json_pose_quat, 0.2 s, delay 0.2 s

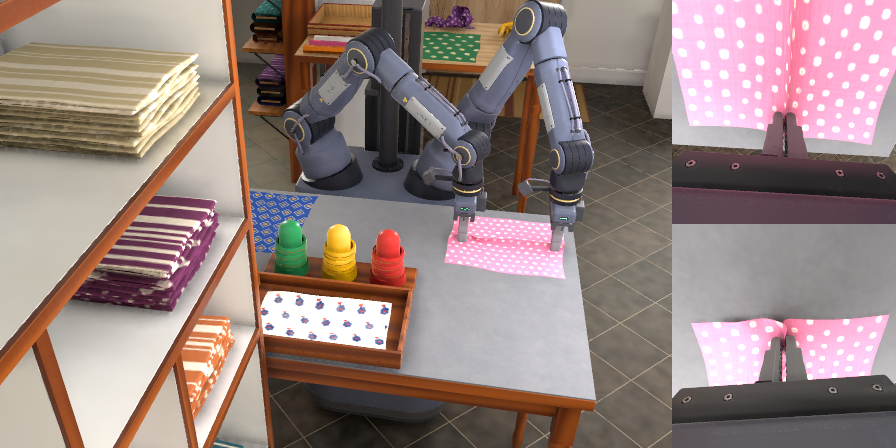R 332 228 13, 0 0 -100, -100 0 0, 4. L 332 436 13, 0 0 -100, -100 0 0, 2. Base. Camera 1716 233 940, -82 -18 -55, -20 98 -2
{"right": {"position": [0.332, 0.228, 0.013], "rotation": [0.002, -0.707, 0.707, 0.001], "gripper": 0.004}, "left": {"position": [0.332, 0.436, 0.013], "rotation": [0.000, 0.705, -0.709, -0.003], "gripper": 0.002}, "base": [0.000, 0.000, 0.000]}

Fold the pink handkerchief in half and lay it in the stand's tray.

{"right": {"position": [0.332, 0.227, 0.016], "rotation": [0.000, -0.707, 0.707, 0.000], "gripper": 0.006}, "left": {"position": [0.331, 0.437, 0.017], "rotation": [0.001, 0.706, -0.709, -0.004], "gripper": 0.000}}
